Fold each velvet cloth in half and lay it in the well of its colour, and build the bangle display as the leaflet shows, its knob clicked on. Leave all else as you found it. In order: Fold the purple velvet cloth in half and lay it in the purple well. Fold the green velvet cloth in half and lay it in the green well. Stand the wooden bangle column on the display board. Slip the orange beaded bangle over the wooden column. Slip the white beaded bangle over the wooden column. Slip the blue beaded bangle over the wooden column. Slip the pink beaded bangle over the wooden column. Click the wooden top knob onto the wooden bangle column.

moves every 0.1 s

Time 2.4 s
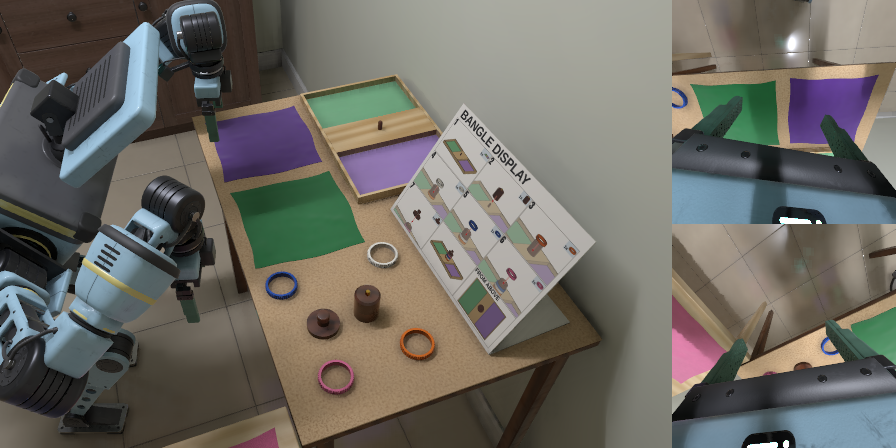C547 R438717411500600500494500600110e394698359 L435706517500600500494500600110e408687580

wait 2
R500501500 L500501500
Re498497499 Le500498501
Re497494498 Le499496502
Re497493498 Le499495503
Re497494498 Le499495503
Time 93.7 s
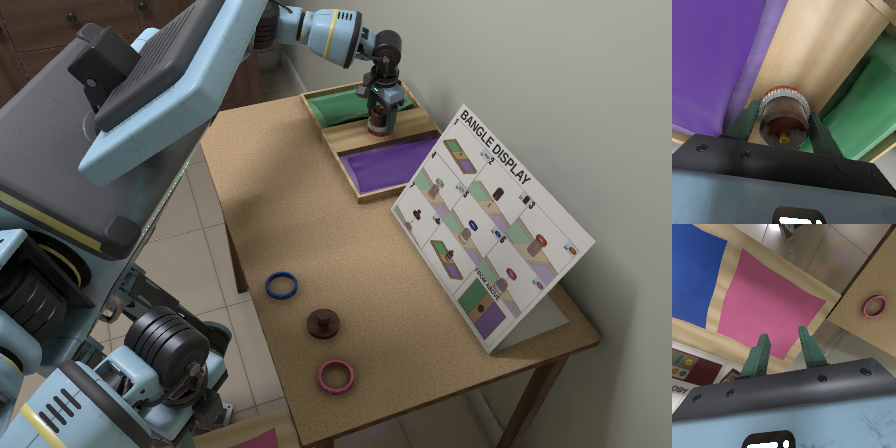C547 R452703341501600500549500587040e398659286 L532745566500600500443500582068e456673568

hold
hold
L500499500
L500495500
L500488500
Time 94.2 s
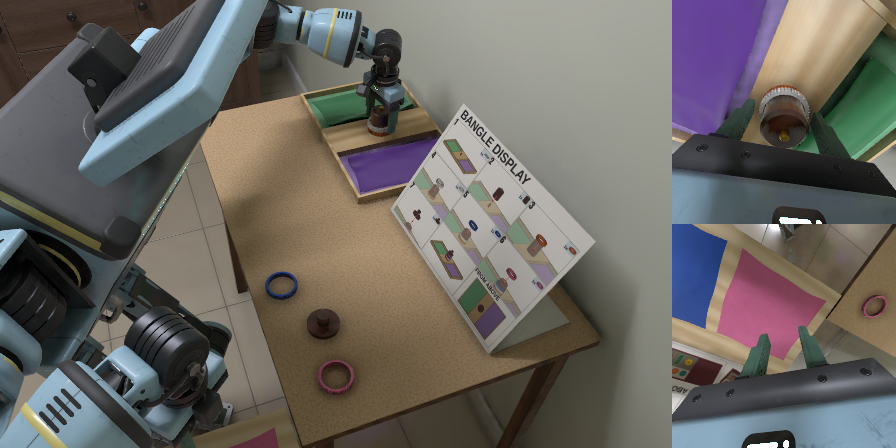C547 R452703341500600500549500587040e398659286 L532743566500600500443500582078e456673568

L500477500
L500469499
L498467493
L494471486
L488480474
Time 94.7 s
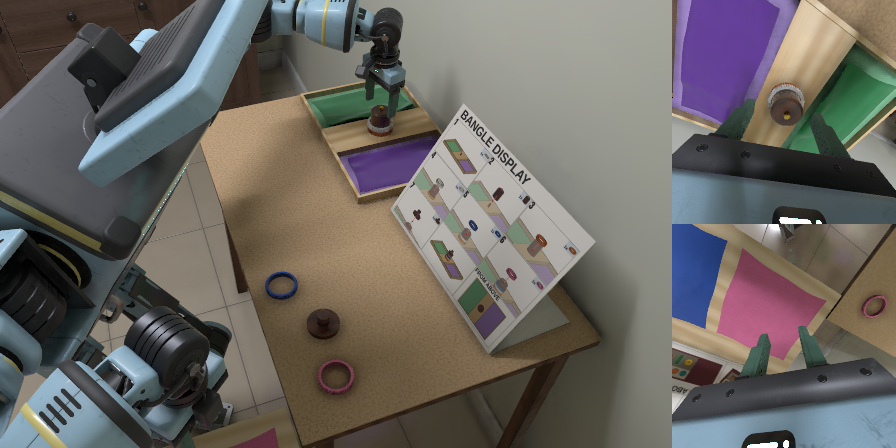C547 R452703341500600500549500587040e398659286 L530728562500600500443500582078e453670569

L483490463
L480498455500500500500
L478502452
L478503451
L478502451
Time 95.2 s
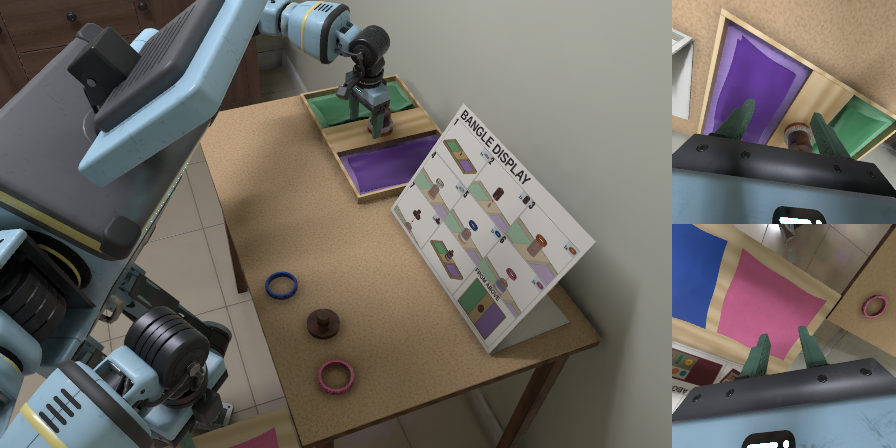C547 R452703341500600500549500587040e398659286 L518727537500600501443500582078e448668571

L478502450
L477503450
L477503450
L478502450
L478503450499500500500e521505493
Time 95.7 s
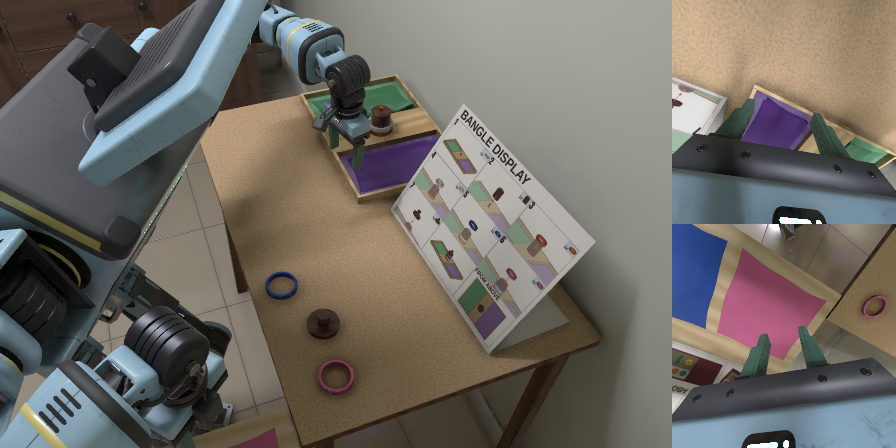C547 R452703341500600500549500587040e398659286 L506728511500600501443499582078e453670569

L478504451499500500510e524505490
L478504451e528506487
L478506451e532509484
L478507451e536509479
L478509451e539513473
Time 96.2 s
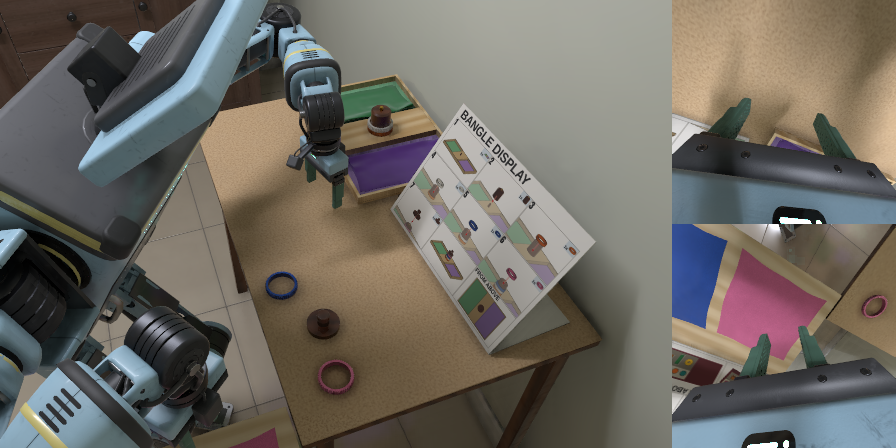C547 R452703341500600500549500587040e398659286 L493731485500600501443500582088e469674560

L478509451e540515469
L478509451
L478509451499500500500
L478509451
L478509451
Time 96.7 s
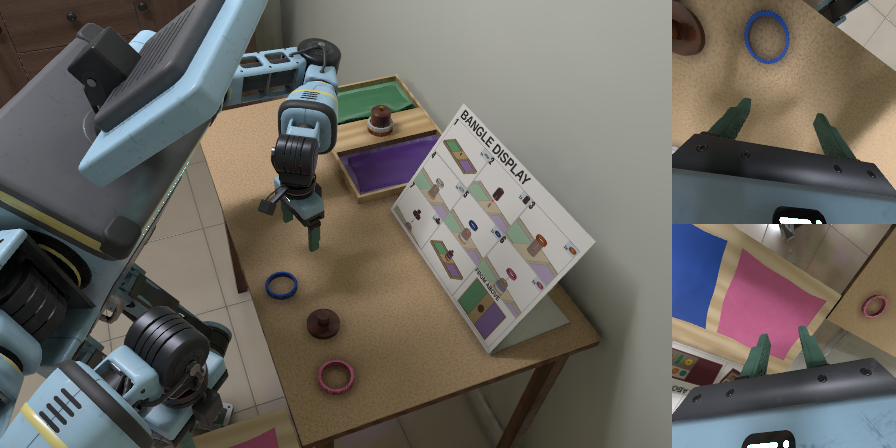C547 R452703341500600500549500587040e398659286 L481736459500600501443500582088e490684538

L478509452e529516445
L480512458e521514450
L485516466e513515461
L490520479
L495522490
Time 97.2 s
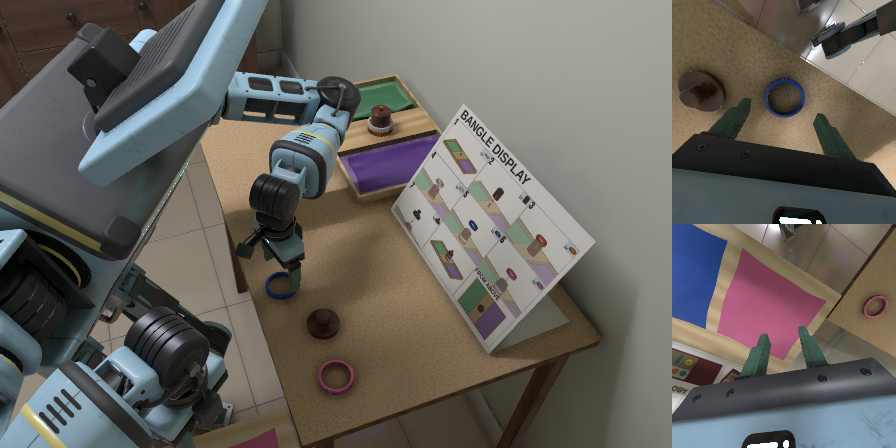C547 R452703341500600500549500587040e398659286 L473744441500600501443499582088e500692514

L498518497
L500512499
L500505500
hold
hold
hold
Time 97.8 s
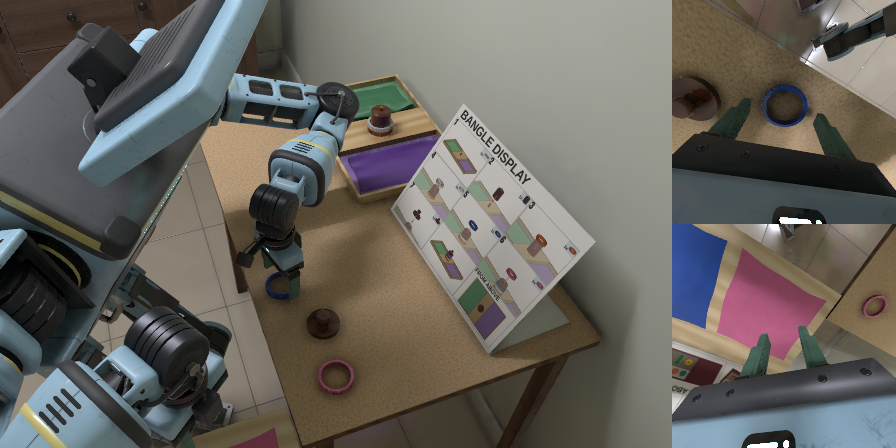C547 R452703341501600500549500587040e398659286 L473749441500600500443500582088e499695514

hold
L500501500500500500492
L500504501
L500506501
L500506501
L499506500
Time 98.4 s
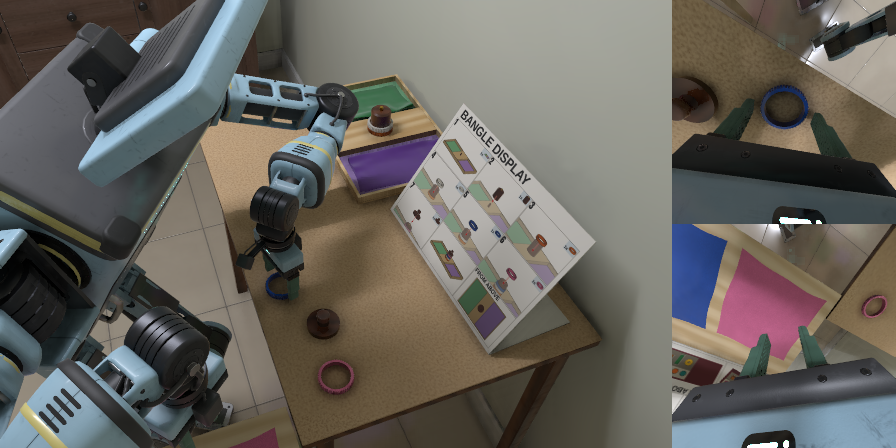C547 R452703341501600500549500587040e398659286 L473751441500600500443500582080e498696514

L499506500
L500506500
L501506500
L500505500
hold
